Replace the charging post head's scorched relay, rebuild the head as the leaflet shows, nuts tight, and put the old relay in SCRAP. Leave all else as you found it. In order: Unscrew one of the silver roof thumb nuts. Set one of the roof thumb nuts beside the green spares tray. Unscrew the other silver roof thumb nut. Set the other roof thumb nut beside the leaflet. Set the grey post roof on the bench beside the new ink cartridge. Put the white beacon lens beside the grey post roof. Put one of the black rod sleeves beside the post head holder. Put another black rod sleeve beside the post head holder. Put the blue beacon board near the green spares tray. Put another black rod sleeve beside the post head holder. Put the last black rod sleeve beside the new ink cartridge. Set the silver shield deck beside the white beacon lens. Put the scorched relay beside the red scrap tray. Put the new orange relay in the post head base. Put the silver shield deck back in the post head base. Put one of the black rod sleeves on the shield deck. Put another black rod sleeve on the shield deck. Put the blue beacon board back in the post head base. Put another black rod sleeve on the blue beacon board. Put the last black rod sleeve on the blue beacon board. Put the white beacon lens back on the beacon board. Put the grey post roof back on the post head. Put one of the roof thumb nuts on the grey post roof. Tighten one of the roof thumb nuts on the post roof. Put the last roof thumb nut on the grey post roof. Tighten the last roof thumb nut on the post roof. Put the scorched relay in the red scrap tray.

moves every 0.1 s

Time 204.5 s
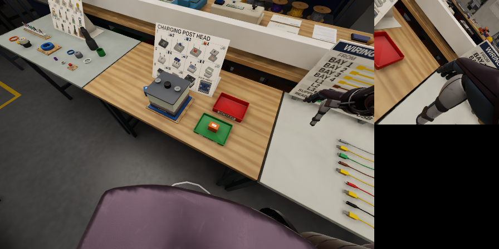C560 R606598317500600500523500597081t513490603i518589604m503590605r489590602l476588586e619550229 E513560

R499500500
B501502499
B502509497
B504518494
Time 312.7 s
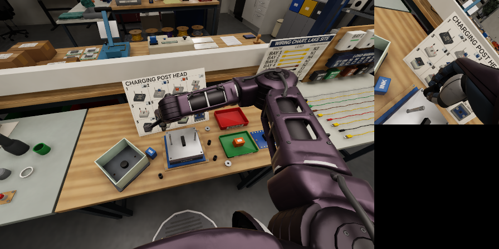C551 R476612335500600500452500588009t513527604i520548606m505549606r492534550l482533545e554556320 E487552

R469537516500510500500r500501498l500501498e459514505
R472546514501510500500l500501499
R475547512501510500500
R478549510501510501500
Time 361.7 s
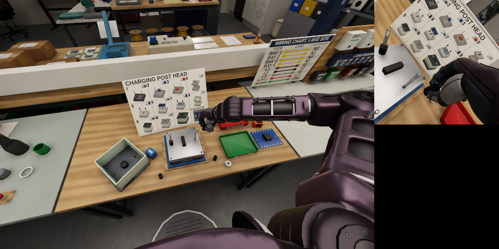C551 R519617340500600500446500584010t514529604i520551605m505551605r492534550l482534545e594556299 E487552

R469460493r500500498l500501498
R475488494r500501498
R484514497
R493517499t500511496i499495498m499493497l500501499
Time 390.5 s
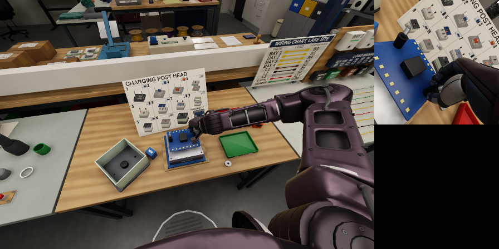C551 R510631339506600504446500584010t512526605i520548605m505548606r492536547l482535542e581559309 E487552

Rt499485502i503526501m501515501r500498512l501498505
Rt500460496i500548494m501542498r498511539l501498523
Rt501448488i500553486m501557489r495549548l498520543
Rt500459486i498538484m497549484r497574530l493559534
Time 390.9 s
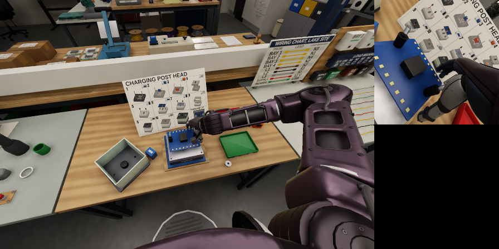C551 R510631339506600504446500584081t513485601i521598598m506593602r489557594l481538576e581559309 E487552

Rt499475486i496518489r498562508l490570509
Rt500490491i497507494r502532493l494552488
Rr502511494l499520486
R499497499t501501501i499495504m500495504r501499503l502501499
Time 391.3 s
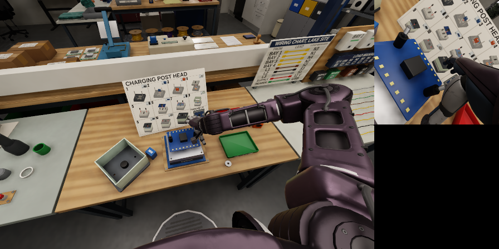C551 R510631339506600504446500584081t513470589i518610590m503611591r489606590l474601574e581559309 E487552

R498485499500499500500t500504504i500495504r500498503
R494472497500498500500t500504504i500495504l501498502
R478470492499496500500t500504503i500495504m500495504r500498502l501499501e490481508
R462475488499494500500t500503502e475484515
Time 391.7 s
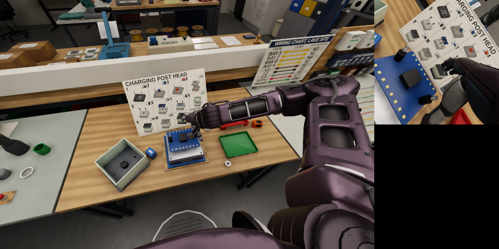C551 R506622337506600504444500583081t513474594i518604595m503605596r489603594l476599577e579554310 E487552

R451483485499493500500t500503502e465491519
R449492483499493501500t500501501r500499500e459497519
R449496483499493501500t500504502i500497502m500498501e456500516
R448500483499493501500t499500500i500499500m500499500e454504515
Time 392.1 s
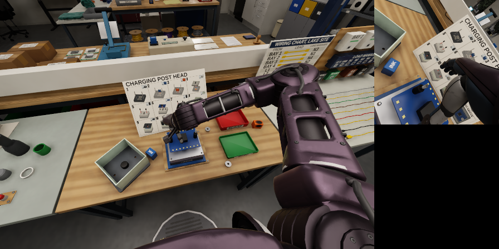C551 R485618331505600503435500576081t513477596i518601597m503602598r489602595l476598577e563551318 E487551

R448503483499493501500t500501501i500500499m501500500e453505511
R448504483500493501500t500499500m500501500
R449507482500493501500m500501500
R450507483499493502500i500501500
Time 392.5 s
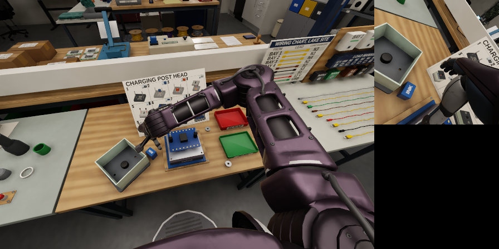C551 R461620323503600502427501568081t513477596i518601596m503602598r489602595l476598577e542554321 E487552

R450510483499493502500e455511498
R451512483499493501500e454510495
R451515484500493501500e456512492
R452518484500493502500
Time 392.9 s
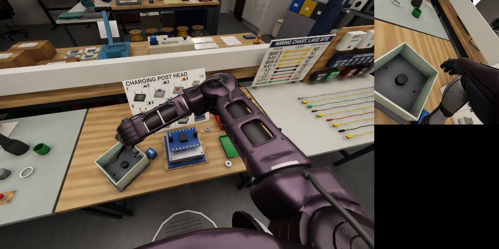C551 R439626316502600501420501560081t513477596i518601597m503602598r489602595l476598577e522559319 E487552

R455524485500493502500e464527486
R461529487500494501500e473540483
R475533492500495501500e485548483
R491533497500497501500e498543486
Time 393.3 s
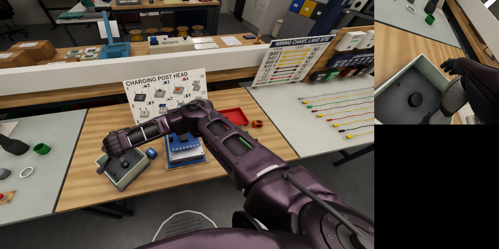C551 R426638311501600500415501553081t513477596i518601597m503602598r489602595l476598577e510574312 E487552

R499522499e503527491
R501508500
hold
hold
hold
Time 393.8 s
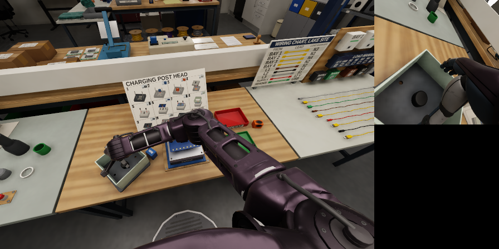C551 R426642311500600500415500553081t513477596i518601597m503602598r489602595l476598577e510581310 E487552

hold
R501500500
hold
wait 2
R501507503500501500500e502509497
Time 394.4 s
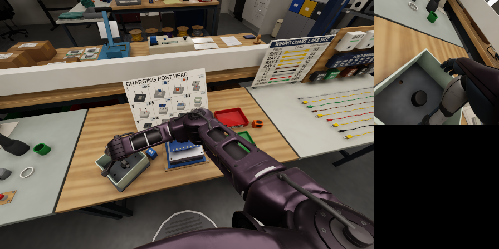C551 R426643311500600500415500553081t513477596i518601597m503602598r489602595l476598577e511581310 E487552

R502514505500503500500e504519493
R502520504e504524490
R501522501e502524488
R500516499e501518490
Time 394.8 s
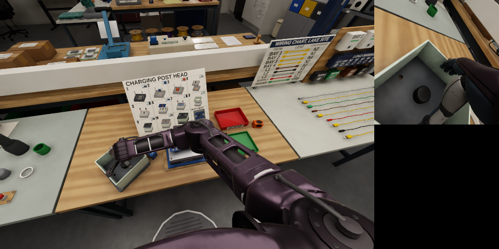C551 R426650313500600500417500555081t513477596i518601597m503602598r489602595l476598577e512590306 E487552

R500509499e501512493
hold
R500501499
hold
hold
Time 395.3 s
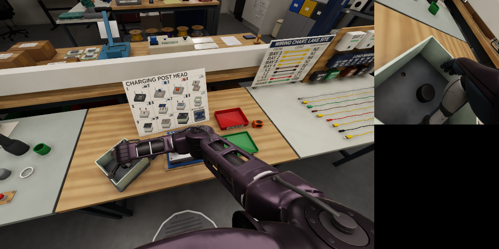C551 R427653313500600500417500555081t513477596i518601597m503602598r489602595l476598577e512593304 E487552

hold
Rt500496497i500506496m500506495r500506496l499505495
Rt500492493i500509493m500509493r500509493l498507492
Rm500508493
Rt500495495
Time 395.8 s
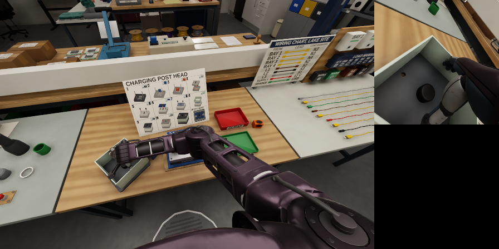C551 R427653313500600500417500555081t512473592i518609590m503607593r489610589l475604571e512593304 E487552

Rt500496496m500505496
Rt501495495m500506496r500501499
R500497499t501494495m500507496
R500489499t501493494m500507496r500501499e502500501
R500479500t501492493m499507495e504500502
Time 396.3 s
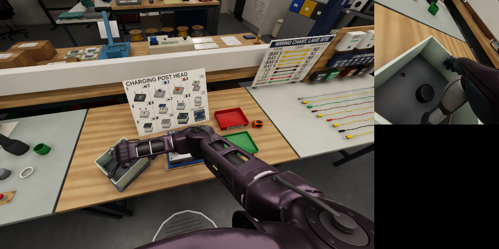C551 R427651313500600500417500555081t512473592i518610590m504608593r489610588l474604571e513593305 E487552

R501465500500502500500t501492492m499507495r500502499
R504453500500504500500t501491492m499508495e504479514
R513450503500508500500t501490491m499509494e510474518
R523452507500511500500e516470520
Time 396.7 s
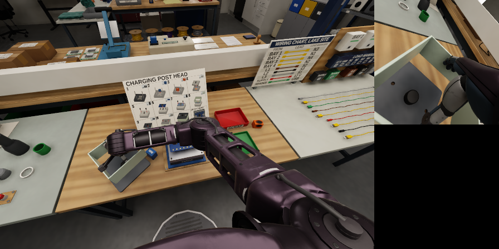C551 R429634314500600500420500560081t512473592i518610590m504608592r489611588l474605571e516587310 E487552

R533456509500512500500t502489490m499509494r500502498e523461523
R539460511500513499500t502488489m499510493e528451524
R544465513500513499500m498510493e530448520
R546469513499513499500t502487488m498511493e534448515
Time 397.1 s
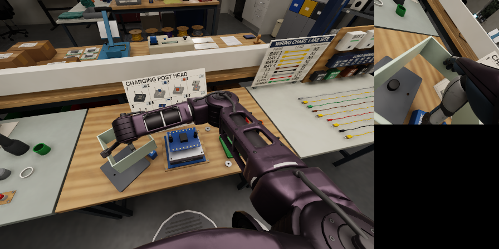C551 R442618318499600501431499573081t512473591i518610590m504608592r489610588l474605570e527568319 E487552

R548474514499512499500m498511492e536449509
R550477514500513499500t503486487
R551479515500513499500t503485486m498512491r501503498
R551484515499513499500t503485485e536445494
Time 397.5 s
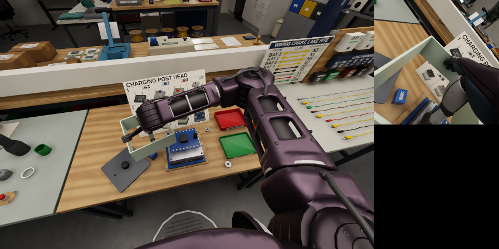C551 R466608326500600500448499585081t513472591i518610590m504608592r489610588l474605570e544555321 E487552

R552487516499513499500t503484485m498513491e536438490
R553490516500514499500t503484484m498514490e540463487
R552501515500513500500t503484483r500504497e541490488
R547515514500512500500t503483483e536505490
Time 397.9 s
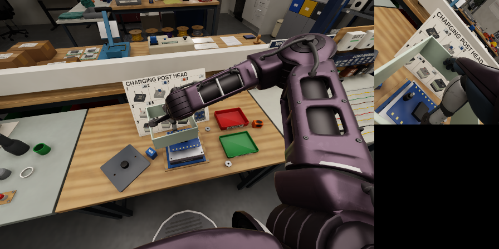C551 R488604333499600500465499594081t513472591i518610590m504608592r490610588l474605570e561537317 E487552

R529533508499508499500t503483482m497515489
R510546503500504499500t503482482r500505496
R500548500500502499500t503482480m497516488
R499540499
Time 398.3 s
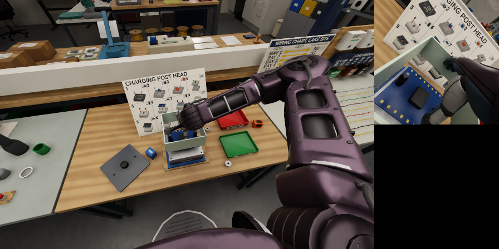C551 R496621335500600499473501596081t513472591i518610590m504608593r490610588l474605570e564548317 E487552

R500523498t504481479m497517488r500506496
R500506498t504481478m497517487
hold
Rt504480477m497517486
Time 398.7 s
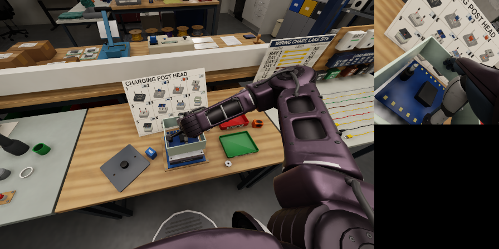C551 R496627335500600500473501596081t510472591i518610590m504609593r489610588l474605570e563553318 E487552

Rt504480477r500506495
R499499499m497518486
R499501499500500502500t504480476m497518485
R499505498500501504500r501506495
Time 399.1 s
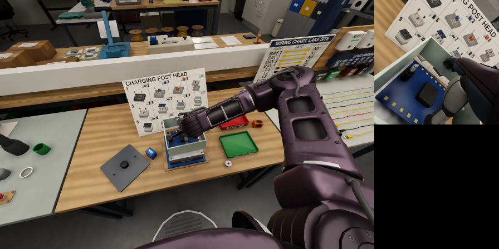C551 R496628335498600499473500596081t508472591i518610590m503609592r489611588l474605570e564553317 E487552

R499512498
R499517499m497518484
R499512499t506479476
hold
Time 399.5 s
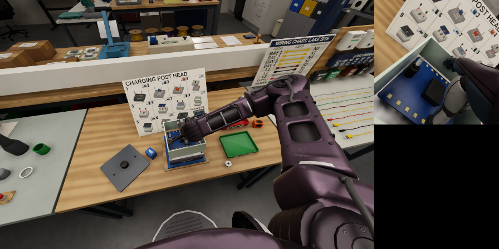C551 R495633335497600499473500596081t507472590i518610590m503609592r489611588l474605570e564558317 E487552

Rm497519484
Rt506479475
Rm497519483
hold
R499501499501501500500t507479475m497519483r502506495
R498502498501502500500t509478475
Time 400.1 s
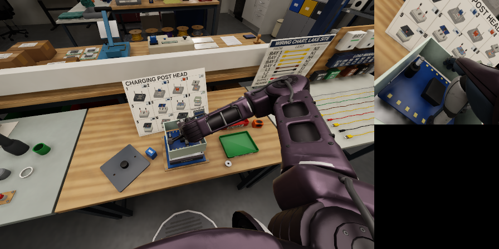C551 R495633335496600500474499597081t504472590i518610590m503609592r489611588l474605570e564559317 E487552

R498504498m497520483
R499505499
R500507499m497520482
R500508499t507478474
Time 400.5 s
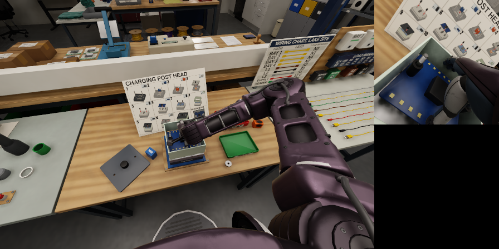C551 R495636335496600500475499597081t505472590i518610590m503610592r489611587l474605570e563561317 E487552

R499505499
Rt507478474m499520482
hold
Rm499520481
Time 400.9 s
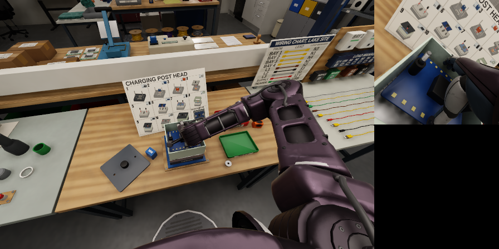C551 R495637335496600500476499597081t504472590i518610590m502610592r490611587l474605570e563562317 E487552

Rt509486491i500494505m500507497r501498502l501496505
R500501499t509498502m501499502r500496504
Rt508501503m500497503r499495504
R499501499t505501502i500497502m500495503r499495504
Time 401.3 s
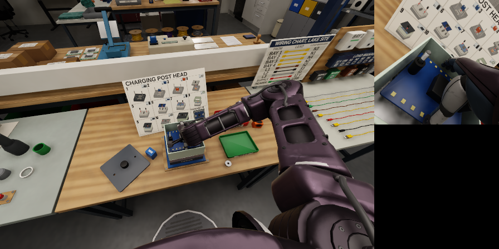C551 R495637335496600501475498597081t510473593i518605594m503608594r490608590l475601575e563562317 E487552

R499500499t503502501r500496503
R499491499m500497502r500497502
R499482499t500512506i500491504m500495502
R499473499t499500500i500500501m500500501e504481500
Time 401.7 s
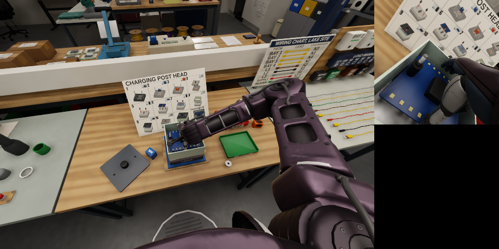C551 R495634335496600500475499597081t513476595i518602596m503603597r490604593l475601575e563560317 E487552

R499469499t500507503i500496502m500497501e503477500
R499480498t500495497i500504498m500502499
R500493499
hold
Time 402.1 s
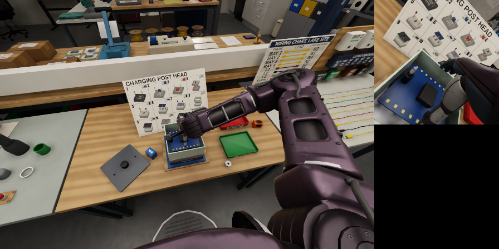C551 R495626335496600500475499597081t513477596i518602596m503603597r490604593l475601575e565554317 E487552

R499500499t500498499
hold
Rt500501501i500499501m500499501r500499501
Rt500505504i501494505m501496504r500483505l501494505
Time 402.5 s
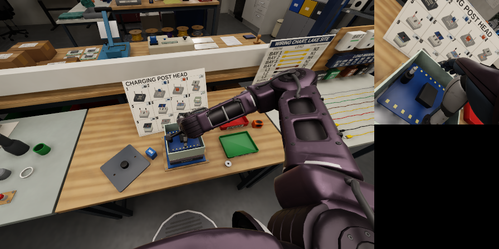C551 R495626335496600500475499597081t513476595i518603596m503604596r490604593l475601575e564554317 E487552

Rt501509506i502489507m502491506r500446497l503468514
Rt501512507i502488507m502488507r501435475l506440501
Rt500510505i501491505m501489506r502449459l506439474
Rr502479468l504463462
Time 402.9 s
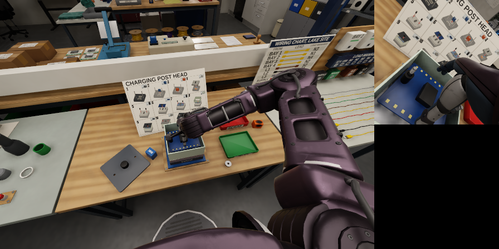C551 R495626335496600500475499597081t513485601i520592603m505594603r490544583l480556587e564554317 E487552

Rr501495482l501490473
Rl501499491
Rr500500496l500500496
Rl501500498
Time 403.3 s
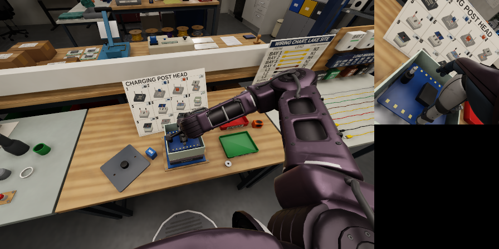C551 R495626335496600500475499597081t513490603i520589604m505589606r491533556l482532551e564554317 E487552

Rl500500498
hold
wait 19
R494485498500498500500t500514501i500488501m500491500
R485473495500495499500t500516501i500486501m500488500
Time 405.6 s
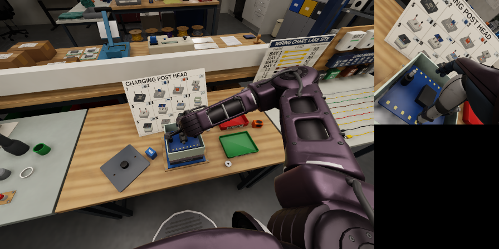C551 R494622334496600500473499596075t513496604i519583606m505585606r491534556l482532550e564553317 E487552

R469477489500491499500t500515501i500487501m500489500
R454490484500488499500t500505500i500491500m500489500e463491510
R447501482500487499500t500504500i500496500m500495500e454499509
R445507482500486499500t500503500i500497500m500495500e453505507
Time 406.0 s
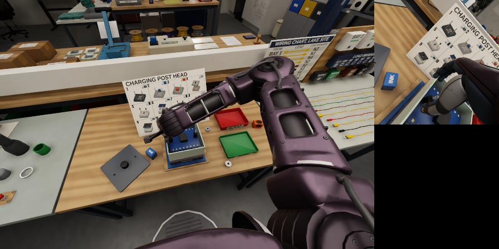C551 R477618329498600500459500591055t513506605i519572606m505574606r491534556l482532550e550549321 E487551

R447512482500487500500t500506500e455511504
R448514482501487500500t501519498i500493500m500491499r500500498l500501498e453512501
R449519481501487500500t500506500i500497500m500496500r500500499l500500499
R450521482500487500500t500496500i501500500m500499500l501500500
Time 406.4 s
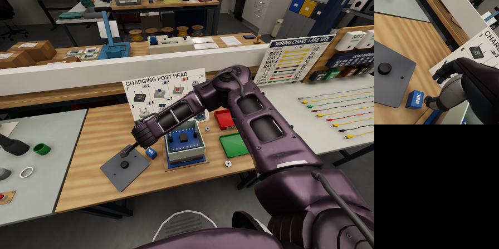C551 R455625321499600500442500581036t513519604i519567606m505567605r491534555l482533549e530555321 E487552

R451523483500487500500m500503500r500500501e458518491
R453527484501487500500i500502500
R456531485501486500500e467535485
R461535487500487500500e476548482
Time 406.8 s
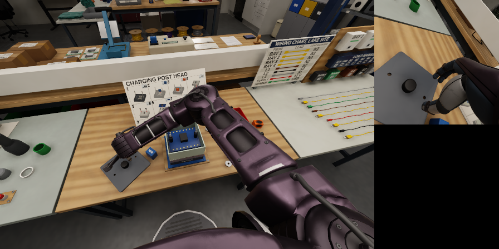C551 R433638314501600499425501566049t513509605i520570606m505570605r492534555l483533550e513565316 E487552

R474537491500490501500e487550482
R486535495501493501500e496543484
R495523498501496501500e500526490
Re502511496
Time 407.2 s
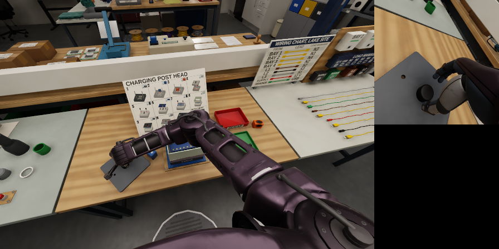C551 R427650312500600500419501559049t513508605i520570606m505570605r492534555l483533550e509582309 E487552

hold
R501500500
R501502499t500506500i500496500m500495500
R501508499e502510497
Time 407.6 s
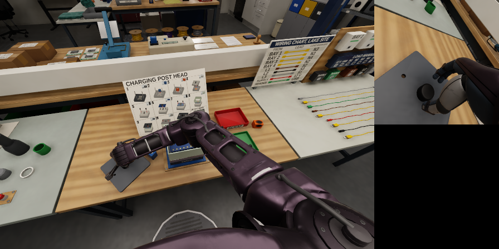C551 R427651312500600500419500559045t513511605i520568606m505568605r492534555l483533550e509583309 E487552

R501515499500499500500m500495500e504518493
R501516499t500505500i500495500m500495500e503519492
R501513499501500500500i500494500m500495500e502515492
R500509499t500504500i500494500m500495500e501511494
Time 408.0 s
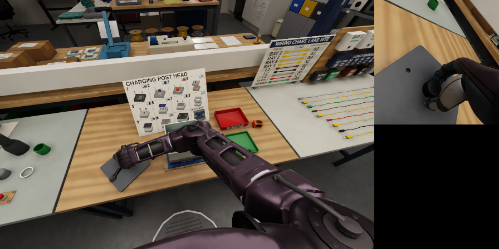C551 R428657312500600500419500559034t513516605i520563606m505562605r492534555l483533550e510590306 E487552

R500505499t500504500i500499500m500495500e501508496
Rt500504500m500501500e501505498
Rt499504500
Rt499504500
